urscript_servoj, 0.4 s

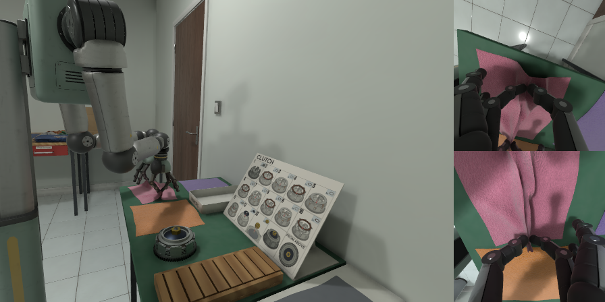R joints 8 -7 -45 85 6 -95 54, 399 78 49, 0 0 -100, 97 -26 0, 0, tips 0 -10 144, 23 77 145, 0 7 145, -23 77 145. L joints 1 -7 19 96 -47 -100 -152, 435 256 44, -5 -1 -100, 100 0 -5, 0, tips 0 5 144, 23 -77 145, 0 -12 145, -23 -78 145. Torso joints 905. Base. Camera -93 -880 458, 68 71 -19, 73 -68 7
servoj([0.1321, -0.1201, -0.7790, 1.4762, 0.1020, -1.6536, 0.9476]) # right
rq_move(255) # right
set_thumb([0.000, -0.010, 0.144]) # right
set_index([0.023, 0.077, 0.145]) # right
set_middle([0.000, 0.007, 0.145]) # right
set_ring([-0.023, 0.077, 0.145]) # right
servoj([0.0220, -0.1253, 0.3330, 1.6706, -0.8186, -1.7514, -2.6536]) # left
rq_move(255) # left
set_thumb([0.000, 0.005, 0.144]) # left
set_index([0.023, -0.077, 0.145]) # left
set_middle([0.000, -0.012, 0.145]) # left
set_ring([-0.023, -0.078, 0.145]) # left
set_torso([0.905])
set_base([0.000, 0.000, 0.0000])

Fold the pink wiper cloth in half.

servoj([0.1340, -0.1221, -0.7755, 1.4635, 0.1014, -1.6419, 0.9450]) # right
set_thumb([0.000, -0.005, 0.142]) # right
set_index([0.023, 0.078, 0.145]) # right
set_middle([0.000, 0.000, 0.142]) # right
servoj([0.0289, -0.0928, 0.3024, 1.6225, -0.8116, -1.7107, -2.6258]) # left
set_thumb([0.000, -0.001, 0.142]) # left
set_middle([0.000, -0.004, 0.142]) # left
set_base([0.000, 0.000, 0.0001])
